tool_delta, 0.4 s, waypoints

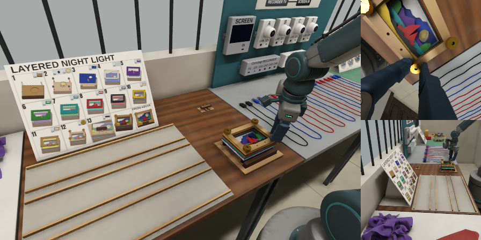R 345 420 528, 6 99 12, 37 -13 92, 22. Base. Camera 503, 3 59 81, 100 -5 0

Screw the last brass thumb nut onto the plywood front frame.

R494498500500489576478 B500500500
